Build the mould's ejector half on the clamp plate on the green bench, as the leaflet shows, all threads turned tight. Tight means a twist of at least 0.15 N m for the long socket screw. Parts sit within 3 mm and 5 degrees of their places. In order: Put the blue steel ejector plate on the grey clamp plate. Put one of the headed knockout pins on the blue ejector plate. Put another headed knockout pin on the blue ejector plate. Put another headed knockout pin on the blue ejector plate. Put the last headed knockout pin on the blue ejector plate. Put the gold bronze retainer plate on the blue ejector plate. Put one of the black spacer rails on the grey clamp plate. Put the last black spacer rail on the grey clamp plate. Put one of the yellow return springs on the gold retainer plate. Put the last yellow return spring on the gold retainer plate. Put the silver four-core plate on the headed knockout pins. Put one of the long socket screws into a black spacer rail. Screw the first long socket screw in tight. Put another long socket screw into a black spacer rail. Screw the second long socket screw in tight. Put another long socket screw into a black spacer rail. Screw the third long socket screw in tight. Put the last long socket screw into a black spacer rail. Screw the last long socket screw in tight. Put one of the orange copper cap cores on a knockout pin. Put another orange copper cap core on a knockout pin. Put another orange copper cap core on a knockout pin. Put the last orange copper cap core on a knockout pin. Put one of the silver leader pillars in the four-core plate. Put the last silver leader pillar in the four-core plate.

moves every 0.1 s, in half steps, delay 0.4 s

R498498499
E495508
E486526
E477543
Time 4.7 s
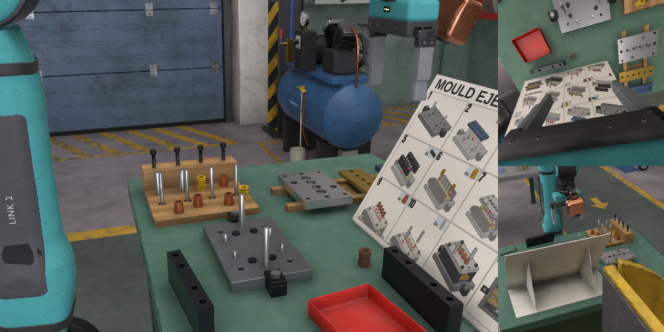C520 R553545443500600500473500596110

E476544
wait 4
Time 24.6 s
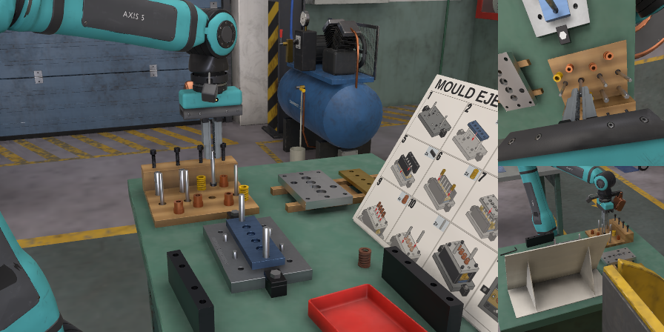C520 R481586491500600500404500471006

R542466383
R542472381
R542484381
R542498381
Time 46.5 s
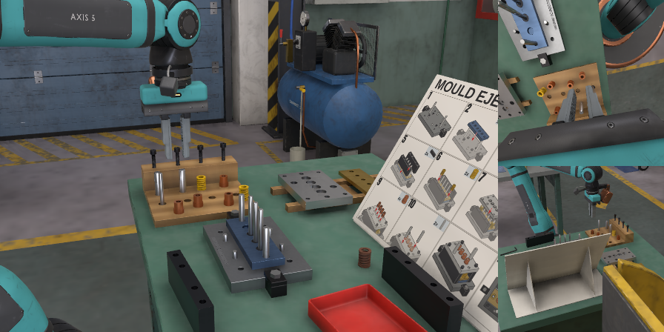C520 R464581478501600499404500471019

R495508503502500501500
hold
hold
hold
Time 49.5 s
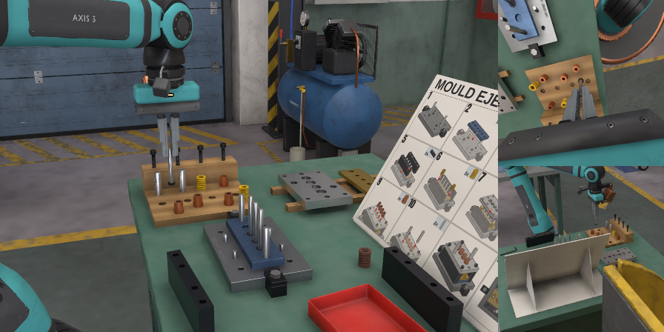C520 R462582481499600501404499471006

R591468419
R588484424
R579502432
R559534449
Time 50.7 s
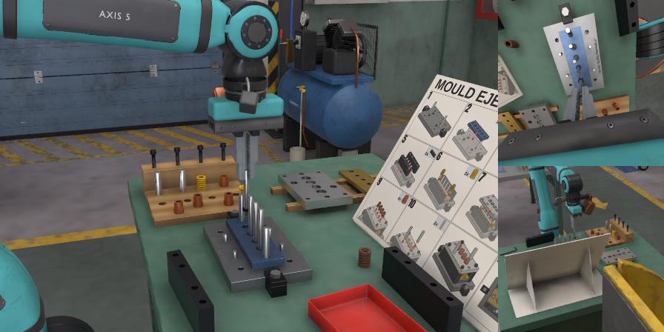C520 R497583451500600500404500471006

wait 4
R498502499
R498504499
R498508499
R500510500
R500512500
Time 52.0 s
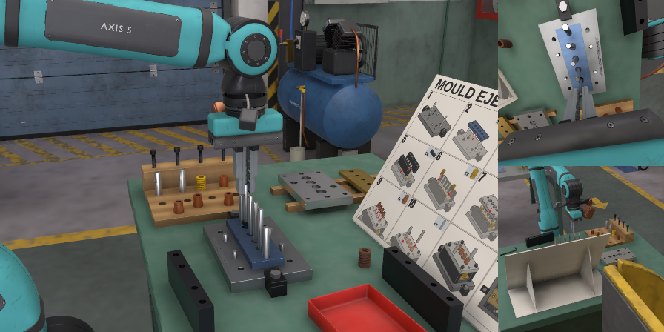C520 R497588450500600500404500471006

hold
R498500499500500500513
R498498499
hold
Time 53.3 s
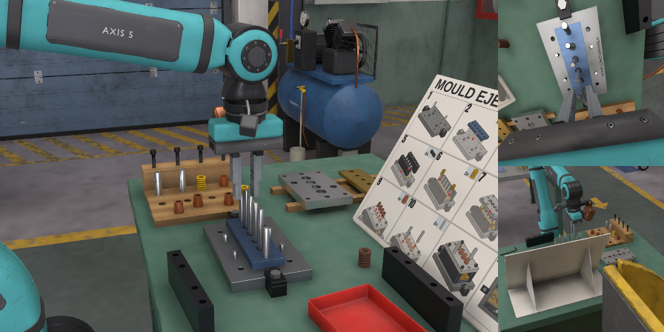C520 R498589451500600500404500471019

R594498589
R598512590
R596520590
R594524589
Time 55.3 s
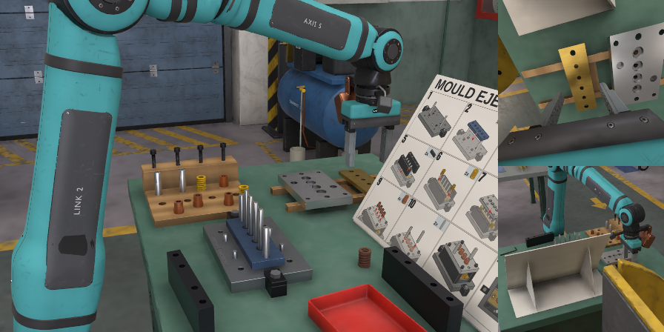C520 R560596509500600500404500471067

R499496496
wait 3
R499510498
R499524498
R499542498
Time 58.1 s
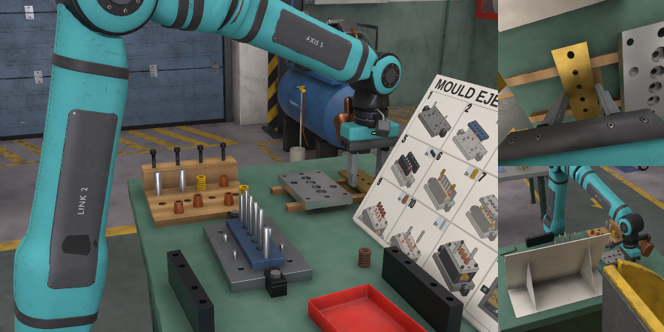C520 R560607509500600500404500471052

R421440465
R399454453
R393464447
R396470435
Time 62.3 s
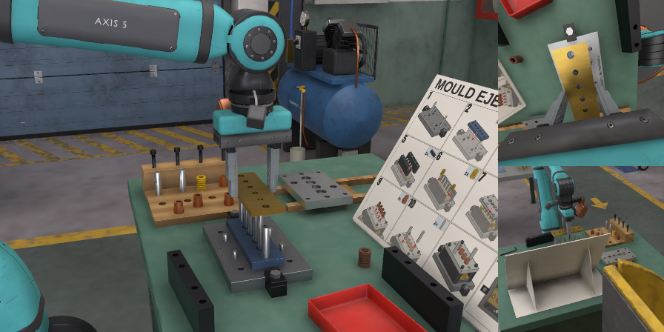C520 R500584441500600500404500471052

R498508499
R498508499
R498510499
R498510499
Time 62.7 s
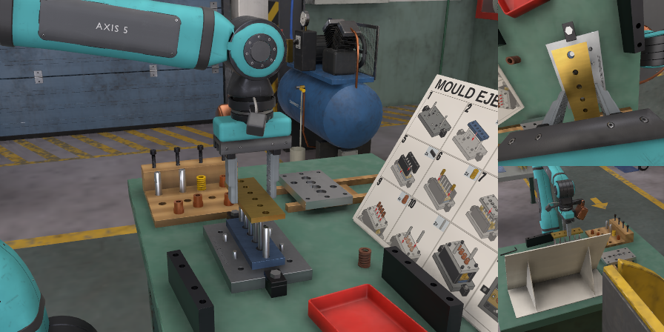C520 R500587441500600500404500471052

R498510499
R498510499
R498508499
R498508499
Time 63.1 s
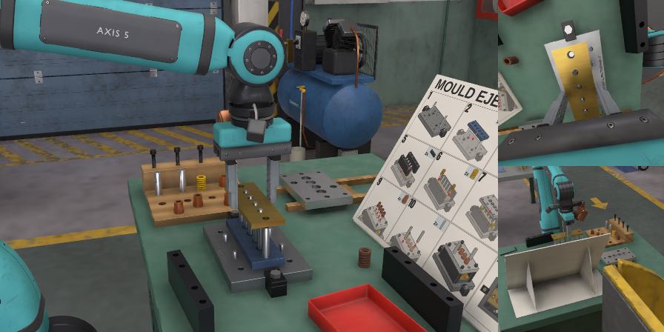C520 R500589441500600500404500471052

R498508499
R498510499
R498510499
R498510499
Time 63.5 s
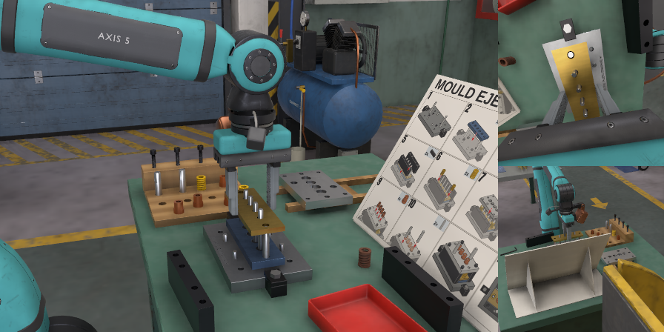C520 R500592441500600500404500471052

R498508499
R498508499
R498508499
R498510499
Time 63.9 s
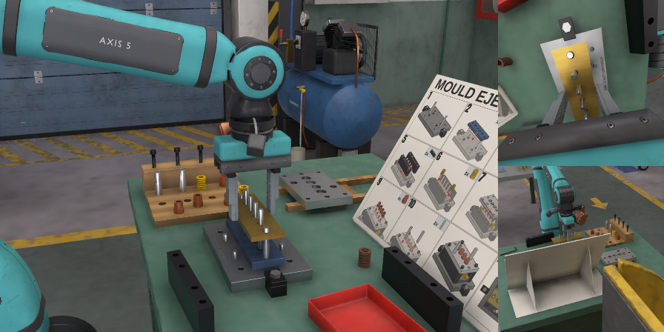C520 R500594441500600500404500471052

R498510499
R498510499500498500500
R498508499
R498508499
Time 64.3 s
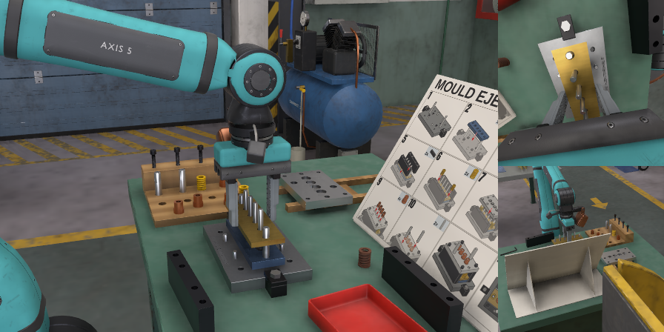C520 R500597441500600500404500471052

R498508499
R498510499
R498510499
R498510499
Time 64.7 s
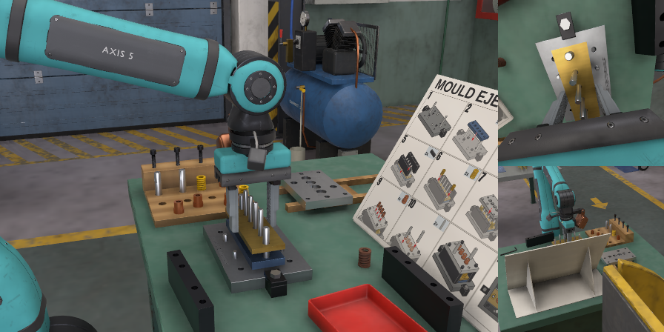C520 R500599441500600500404500471052

R498508499
R498506499
hold
hold
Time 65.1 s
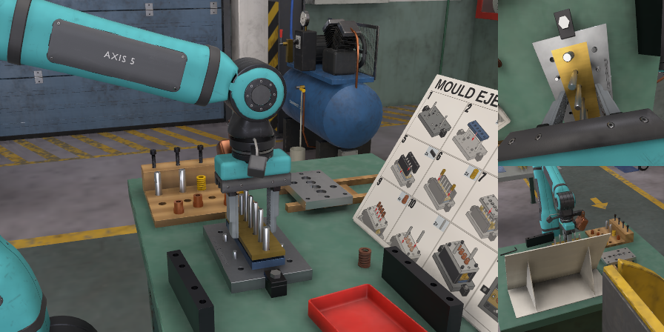C520 R500602441500600500404500471052

R498498499500500500510
R498500499
R498498499
hold
hold
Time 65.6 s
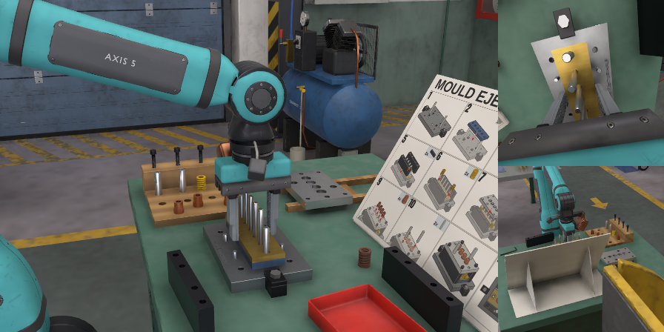C520 R500603441500600500404500470052

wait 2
R498486499
R498472499500498500500
R497444497
R495418494500496500500
R490398486500496500500
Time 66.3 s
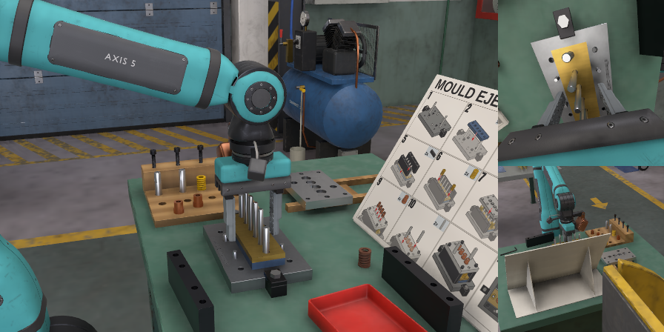C520 R500603441500600500404500470062

R485390476500496500473
R475400460500496500500
R466420444500496500500
R454460425500496500500
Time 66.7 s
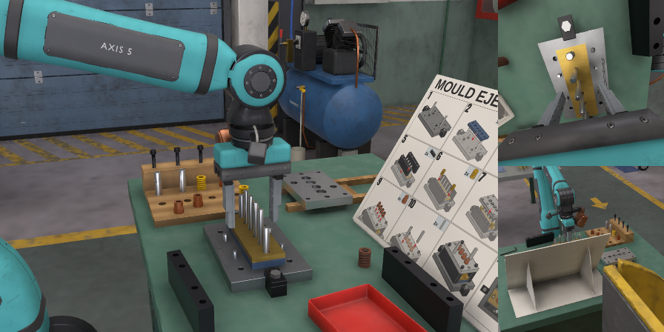C520 R500597441500600500405500470062

R446498413500496500500
R442530407498496499500
R443548406497496501500
R446558411497496501500
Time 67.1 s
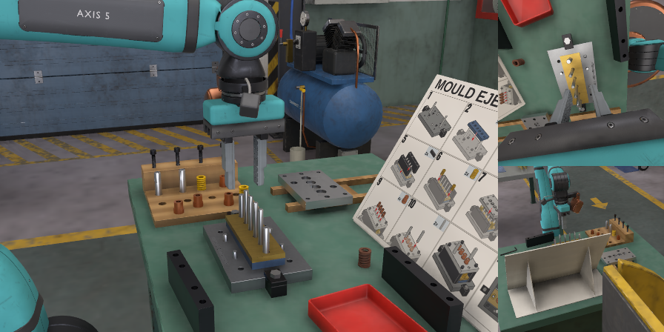C520 R496577435500600500406500467035

R451560417497496501500
R458556432
R468550446497498501500
R479542466
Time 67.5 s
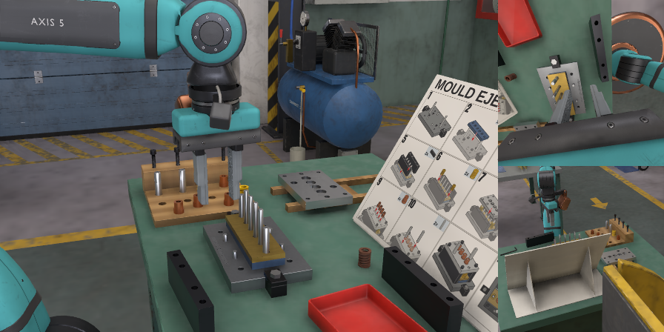C520 R487579419501600501407501464035

R491530481498498499500
R497518492
hold
hold
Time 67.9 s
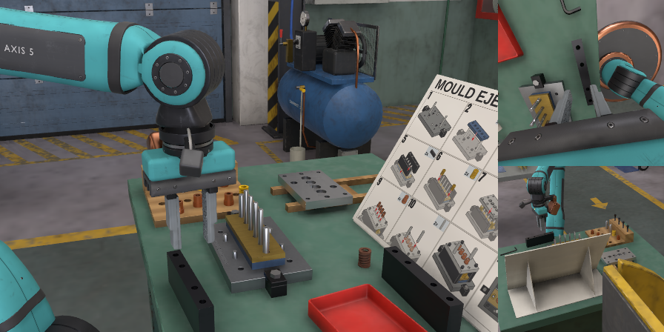C520 R479589407500600501407501462035

hold
hold
hold
hold
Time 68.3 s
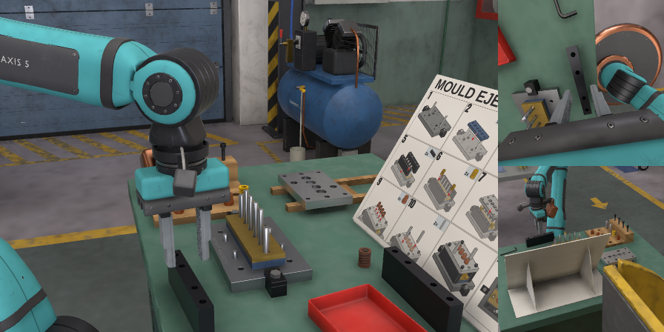C520 R478593405501600500408501461035

R501500498
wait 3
R500510500
R500524500
R500540500
R500548500
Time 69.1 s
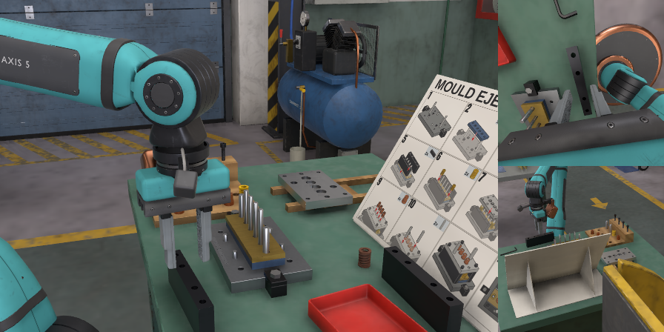C520 R478594404501600500408500461035

R500542500
R498530499
R500514500
hold
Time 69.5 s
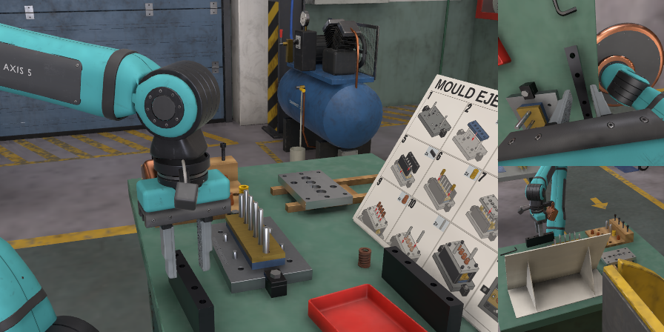C520 R478598404500600500408500461035

hold
hold
R499498497500500500465
hold
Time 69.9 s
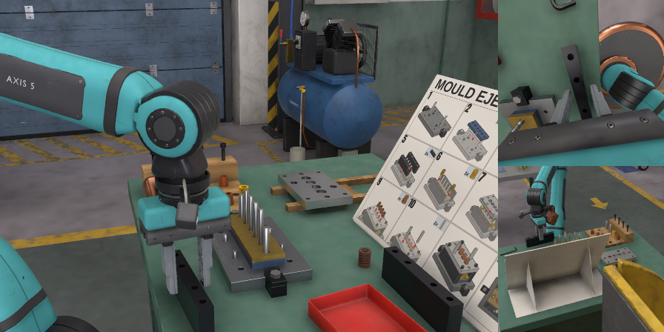C520 R478603405501600500408500461035

hold
R500500500
hold
hold
R500488500
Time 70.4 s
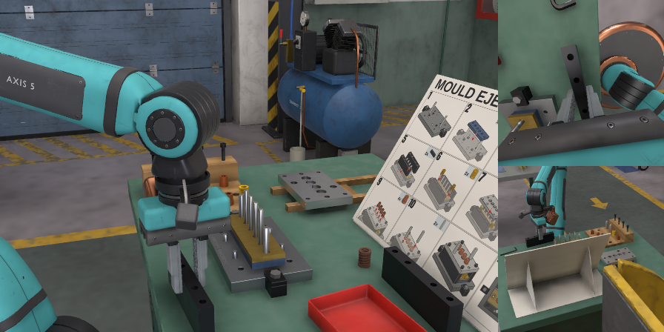C520 R478603405501600500408500461021

R500474500
R503452503
R505434513
R515426537500502500500
R525434565
R533450583500504500500
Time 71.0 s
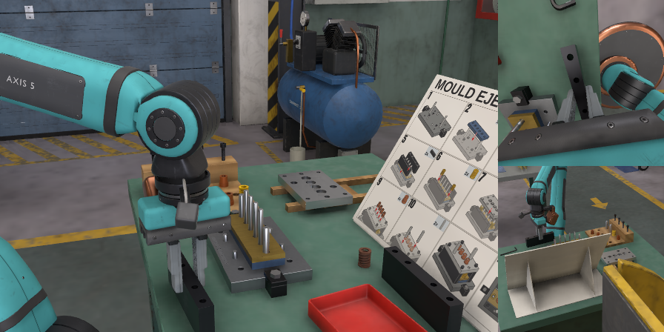C520 R478603405500600500408500461020

R537464593502506501500
R536472597502506501500
R539474599503508499500
R534482592503508499500
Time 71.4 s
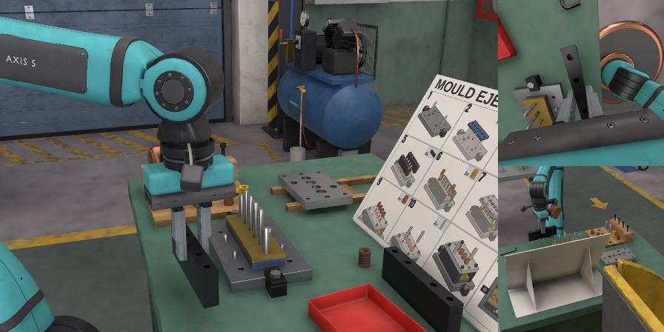C520 R480593408500600500407500462020

R529492579503508499500
R521502554502506501500
R511510529500506500500
R503508511
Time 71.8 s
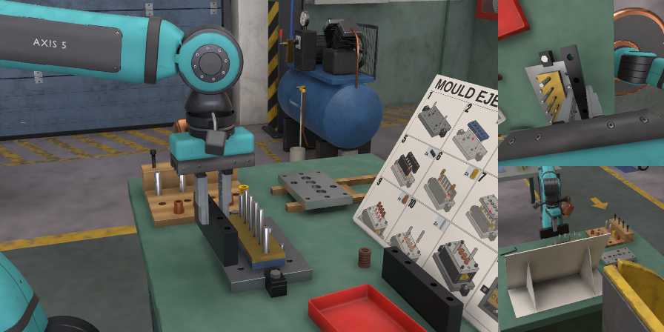C520 R487588427500600499406500466020

R499502502
hold
R500492500
hold
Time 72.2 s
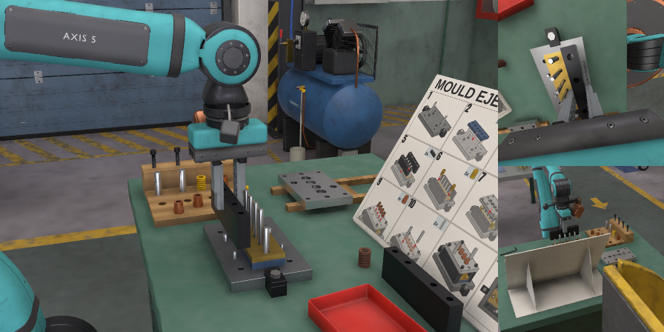C520 R491589438500600500405500470020

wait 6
R496492501
R496494501
R496496501
R498500501
R498504499
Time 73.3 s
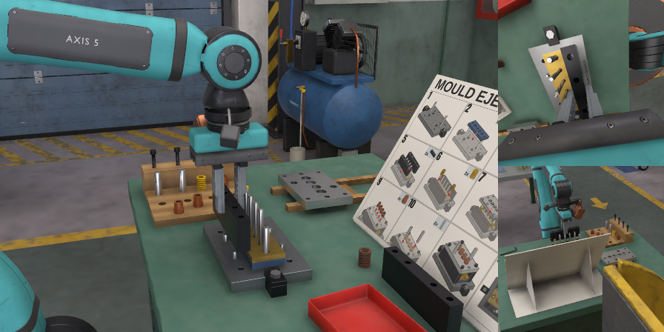C520 R491590438500600500404500471020

R498506499
R498506499
R498506499
R498506499
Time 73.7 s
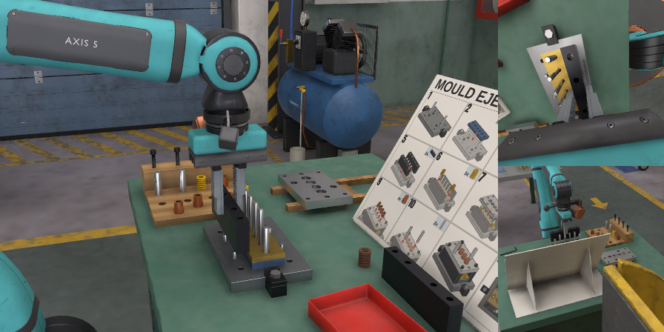C520 R491591438500600500404500471020

R498506499
R498504499
R500504500
R500504500
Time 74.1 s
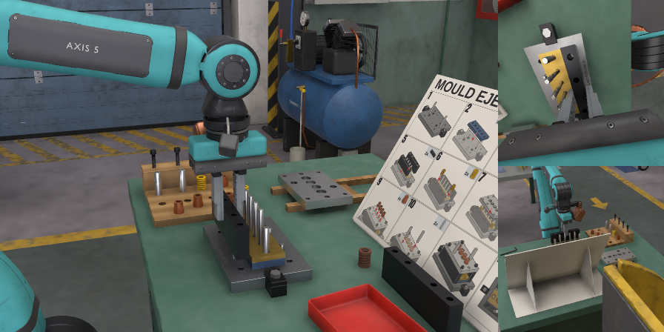C520 R491593438500600500404500471020

R498506499
R498506499
R498506499
R498506499
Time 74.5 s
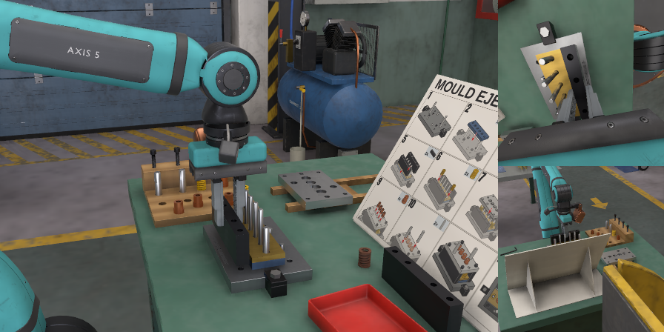C520 R491596438500600500404500471020

R498506499
R498504499
hold
hold
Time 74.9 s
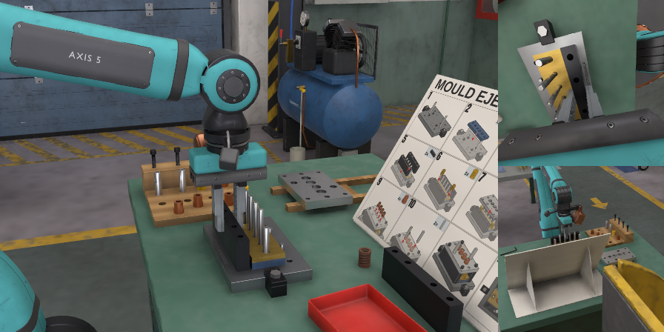C520 R491598438500600500404500471020

R498504499500500500510
R498500499500500500508
R498498499
hold
hold
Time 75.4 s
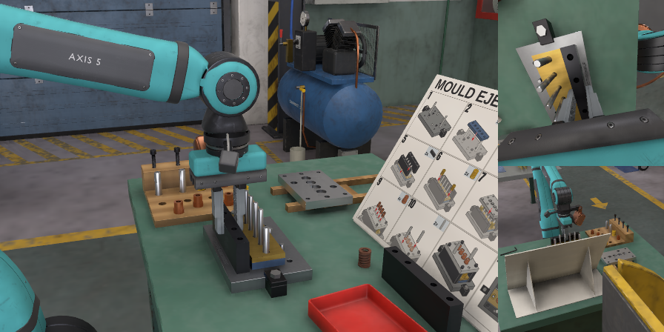C520 R491599438500600500404500471020

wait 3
R500486500
R500470500
R502442501
R505418497
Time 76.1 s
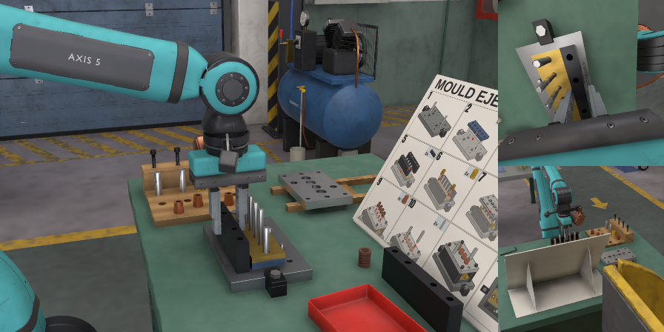C520 R491599438500600500404500471028

R520400489
R537398480500500500507
R566418468
R589444456
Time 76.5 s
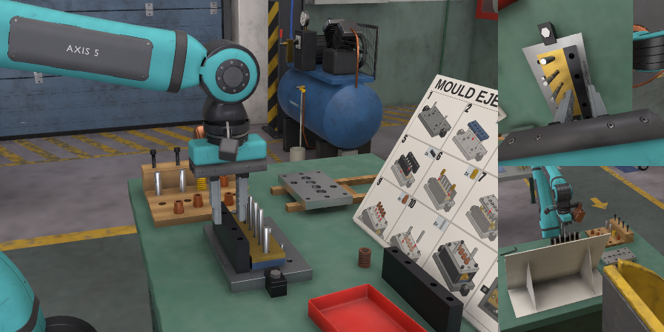C520 R491593438500600500404500471028

R604474448
R609496446
R611516444
R611528444
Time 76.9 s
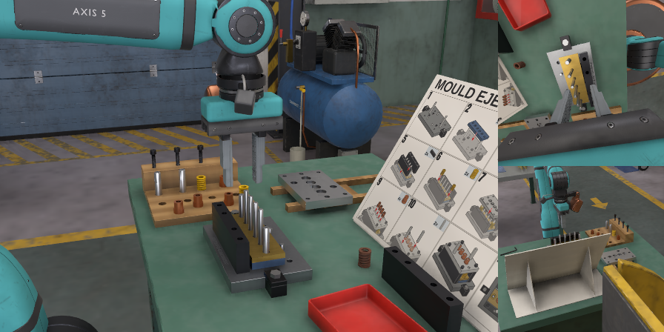C520 R496578436501600500404501471035

R609534446
R607536445
R604538446
R604540446
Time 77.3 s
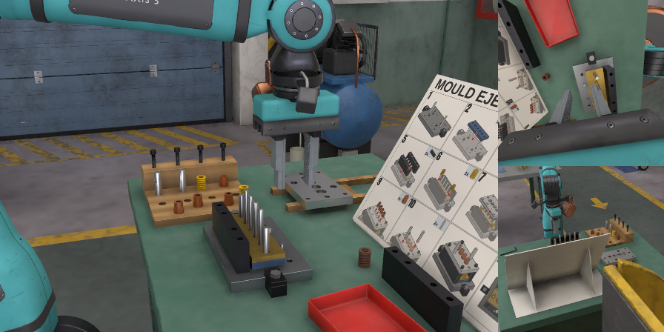C520 R518576425500600501404500471035

R604538448
R597538450
R582538458
R562538469
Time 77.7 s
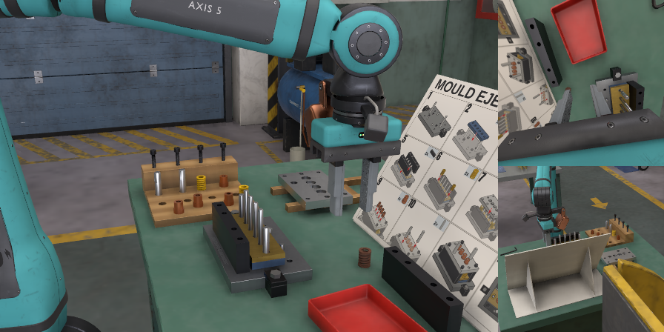C520 R537582416500600500404500471035

R537532480
R518524489
R506514495
hold
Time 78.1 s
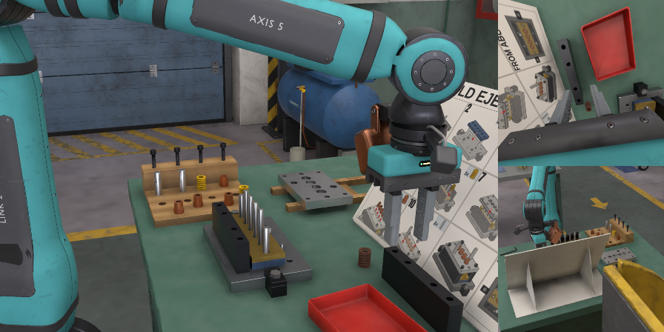C520 R553589408500600500404500471035

R499500502500500500500
R498498501
hold
hold
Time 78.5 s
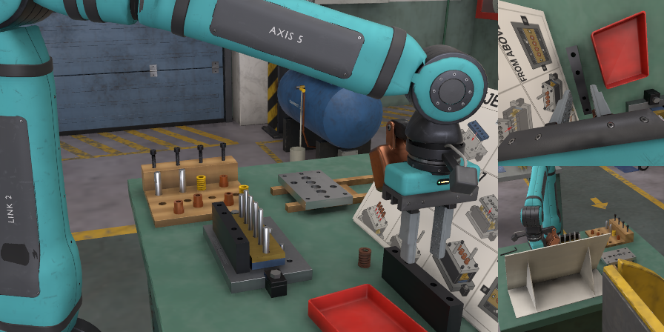C520 R557593406500600500404500471035

hold
hold
R498496501
hold
hold
R498498501
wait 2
R498508499
R498522499
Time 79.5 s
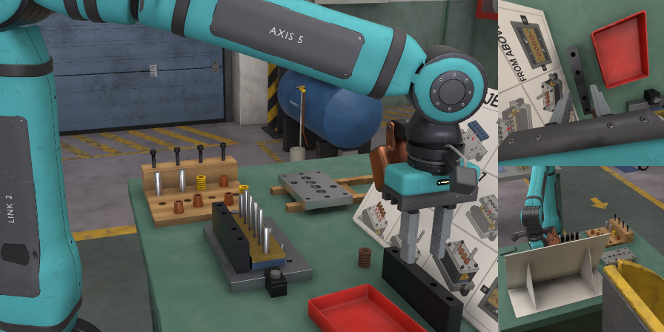C520 R557593406500600500404500471035

R498538499
R498546501
R498540501
R498530501
hold
R498504499
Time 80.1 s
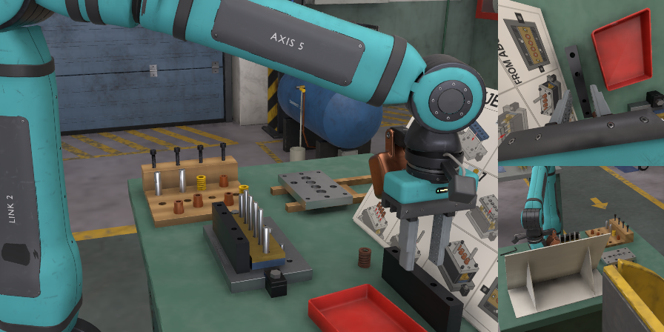C520 R557596406500600500404500471035

hold
R498498501500500500465
R498498501
hold
